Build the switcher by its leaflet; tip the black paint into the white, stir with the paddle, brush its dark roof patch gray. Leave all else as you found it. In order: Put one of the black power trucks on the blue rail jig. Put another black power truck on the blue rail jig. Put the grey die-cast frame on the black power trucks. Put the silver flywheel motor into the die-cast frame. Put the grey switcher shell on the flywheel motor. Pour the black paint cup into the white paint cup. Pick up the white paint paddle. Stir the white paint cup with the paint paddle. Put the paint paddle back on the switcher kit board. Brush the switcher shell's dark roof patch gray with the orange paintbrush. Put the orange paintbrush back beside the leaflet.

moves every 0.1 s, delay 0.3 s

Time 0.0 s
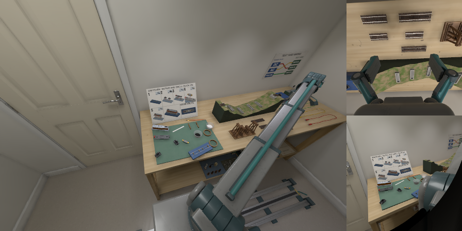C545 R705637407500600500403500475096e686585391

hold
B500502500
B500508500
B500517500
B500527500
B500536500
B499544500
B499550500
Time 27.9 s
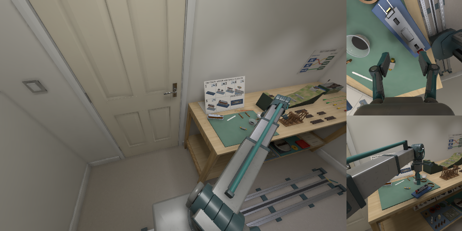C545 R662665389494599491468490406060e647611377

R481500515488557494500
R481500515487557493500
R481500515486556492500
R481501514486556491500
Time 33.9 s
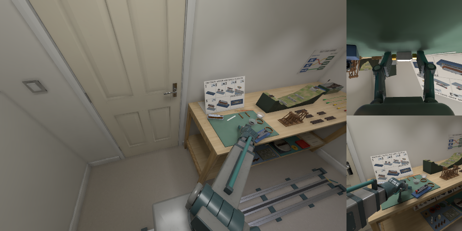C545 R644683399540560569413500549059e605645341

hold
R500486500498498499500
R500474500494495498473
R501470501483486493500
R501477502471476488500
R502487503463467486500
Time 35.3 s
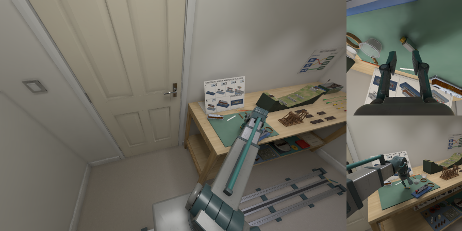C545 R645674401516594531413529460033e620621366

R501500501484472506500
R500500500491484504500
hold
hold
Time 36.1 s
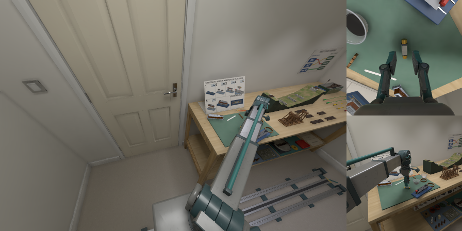C545 R645674401500600500451500413033e630618381

R499523500
R499521500
R500516500
R500510500
R500505500
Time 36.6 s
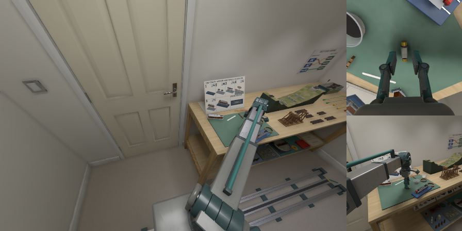C545 R645679401500600500451500413033e629623381

R500502500
hold
R500500500500500500467
R500500500
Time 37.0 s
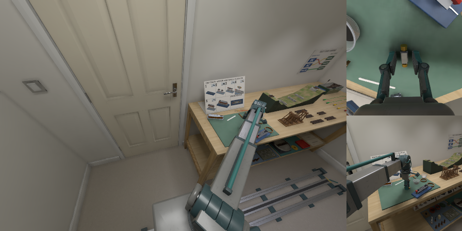C545 R645682401500600500450500413033e629626381

hold
hold
hold
hold
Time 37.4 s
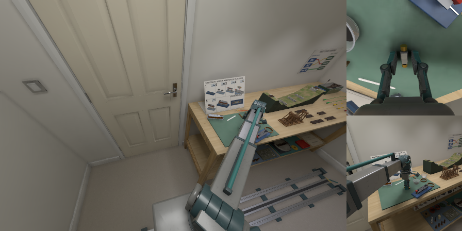C545 R645683401500600500450500413020e629626381

hold
hold
hold
hold
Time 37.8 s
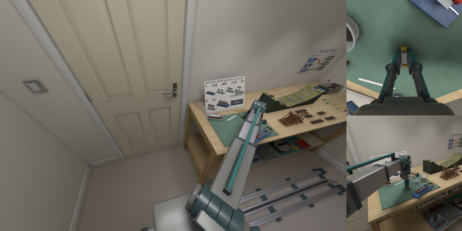C545 R645683401500600500450500413014e629626381

R500487500
R502473499500499500500
R509459494500490500500
R519455486500478500500
R532466476500463500500
R543481468500452500500
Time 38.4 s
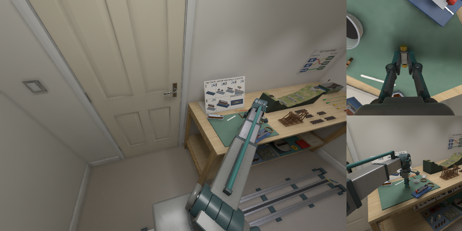C545 R645676401500600500453500412014e630620381

R549494464500445500500
R550501464500444500500
R541507470500452499500
R530512477500464499500
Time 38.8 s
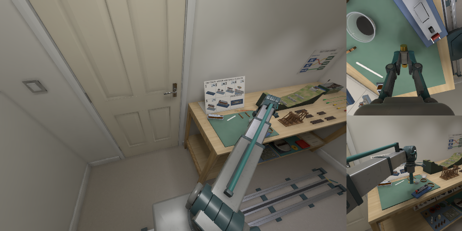C545 R658667392500600501498501400014e641612373

R517511487499478499500
R508506494
hold
hold
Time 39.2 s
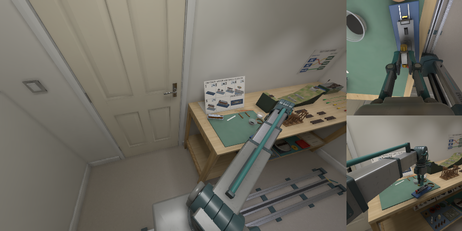C545 R669670383500600501544501410014e651615366

R500500500
hold
R499503500
R497509499501501500500
R497512499
R497513499
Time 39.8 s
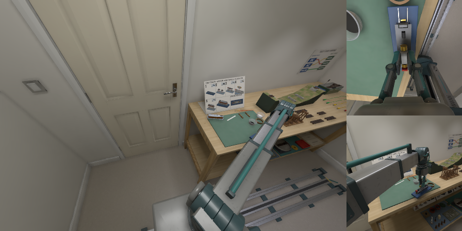C545 R670670383500600500546500411014e651615366

R499512499
R499513499
R499515500
hold
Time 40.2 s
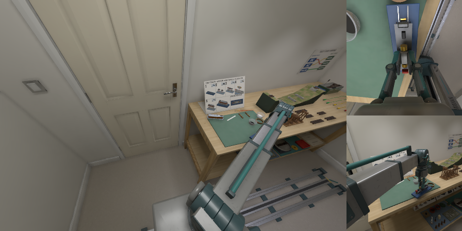C545 R669674383500600501546501411014e650618366

R499512500
R499506499
R499503499
hold
